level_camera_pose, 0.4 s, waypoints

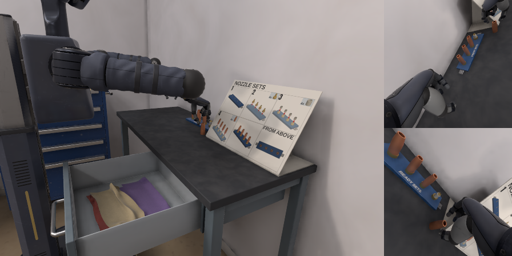R 62 280 1023, 22 96 -19, 86 -10 50, 21, tips 15 22 124, 15 72 125, 6 43 74, -10 40 66, -21 39 59. L -121 224 1360, 0 100 0, -100 0 8, 21, tips 15 -22 124, 15 -72 126, 7 -43 74, -10 -41 66, -22 -39 59. Base. Camera 1147, 1 30 96, 100 -3 0
R515570506522596481586490550021t500500500i500500500m500500500r500500500l500500500 L470556590500600500400500508021t500500500i500500500m500500500r500500500l500500500 B500500500

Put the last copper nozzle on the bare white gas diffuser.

R516577506522596481586490550021 Lm500500499
